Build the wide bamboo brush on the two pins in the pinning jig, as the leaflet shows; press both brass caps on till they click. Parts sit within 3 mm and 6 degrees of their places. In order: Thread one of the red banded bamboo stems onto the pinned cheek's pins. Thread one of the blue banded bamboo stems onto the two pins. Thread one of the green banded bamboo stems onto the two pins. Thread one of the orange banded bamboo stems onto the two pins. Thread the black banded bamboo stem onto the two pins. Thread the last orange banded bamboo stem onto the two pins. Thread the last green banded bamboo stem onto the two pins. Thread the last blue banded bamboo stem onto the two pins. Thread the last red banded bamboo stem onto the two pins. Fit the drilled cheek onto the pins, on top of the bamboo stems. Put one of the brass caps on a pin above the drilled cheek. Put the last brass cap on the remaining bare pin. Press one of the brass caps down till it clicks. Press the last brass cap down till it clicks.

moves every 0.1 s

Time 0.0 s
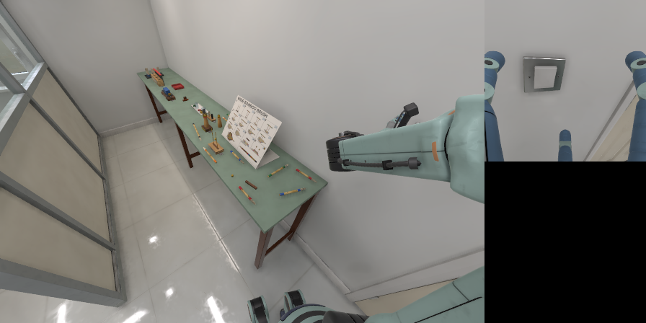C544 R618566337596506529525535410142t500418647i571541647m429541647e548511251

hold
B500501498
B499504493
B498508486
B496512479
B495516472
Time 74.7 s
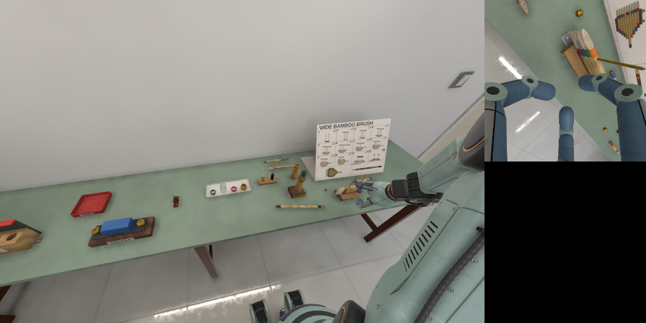C544 R622647346501589545577471556029t500479632i523513646m483512632e580525285

R452515488499504502500
R451515490499504502500
R450514492500504502500
R450514493500504502500
R452514494500504503500
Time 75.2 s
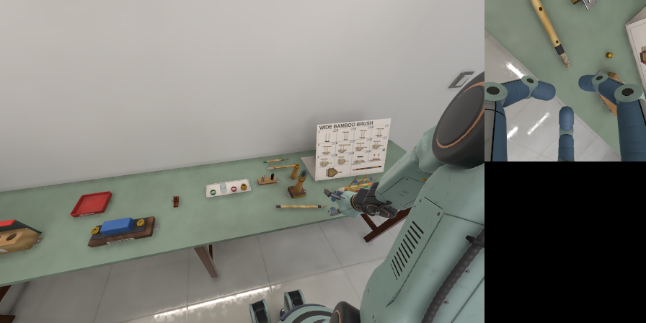C544 R595655341502590545583474550029t500479632i523513646m483512632e569522285

R455513501501504503500
R460511508502503503500
R471508511502502503500
R483505510
R493503506
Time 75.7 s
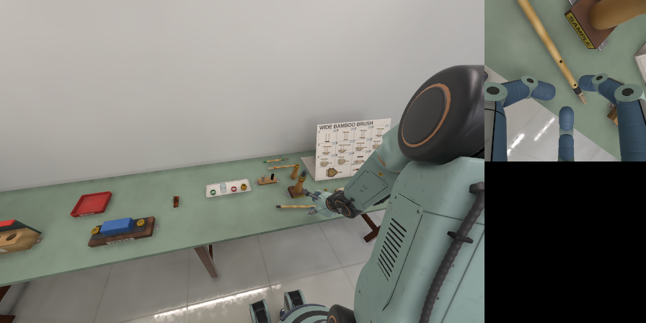C544 R579660345500589546585476546029t500479632i523513646m483512632e562524289

R498501502500500501500
hold
hold
R502508504
R503517508501500501500
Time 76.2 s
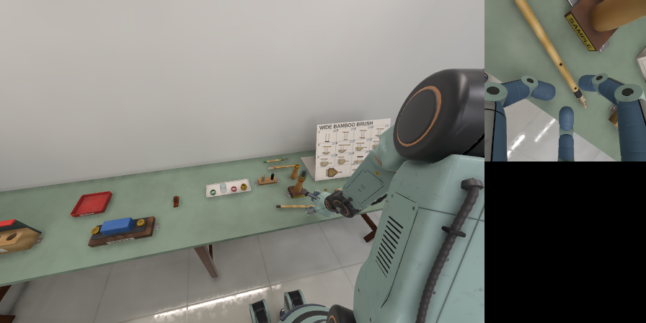C544 R579662346500588547586476546029t500479632i523513646m483512632e563525291

R505526512501501501500
R506530514
R504525511
R501516506
R500508502
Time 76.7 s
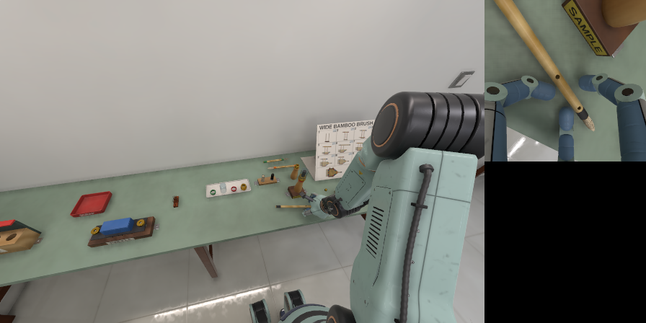C544 R581674351499588547586477545029t500480632i523513646m483512632e568535304

R500502501
hold
hold
Ri494497501
hold
Ri494497501
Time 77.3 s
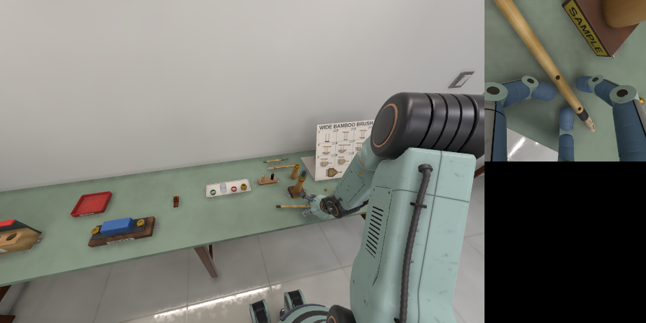C544 R581674352499588547586477545026t500480632i519511648m483512632e568536304

Ri493496500
Ri493495499
Ri492495498
Ri491495498
R500502499500500500500i491495497
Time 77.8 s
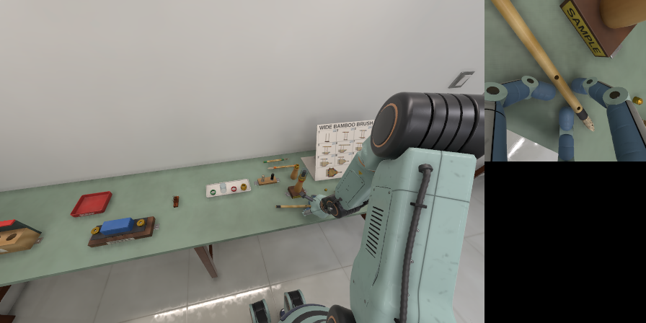C544 R581674352499588548586476545023t500479632i515508648m483512632e568536304

hold
hold
Ri489494495
hold
hold
hold
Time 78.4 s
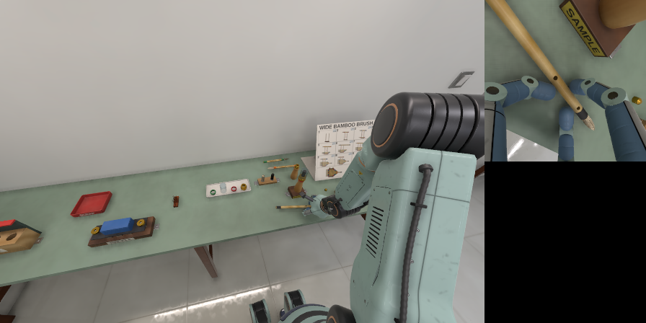C544 R581674352499587549586476544021t500479632i513507648m483512632e568536304

Ri491495496
hold
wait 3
R500493498
R500482497
R500468495499498499500
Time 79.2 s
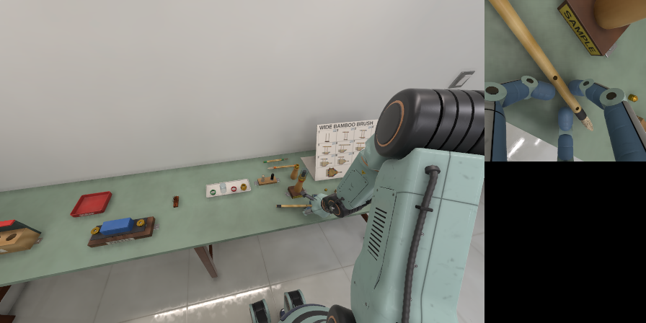C544 R581670351499588548586476545020t500479632i511506647m482511632e567533300

R500459491498496499500i492495496
R500461493496493498500
R501469498495490496500i491495496
R502473501495489496500m502502500
R501472500495489496500
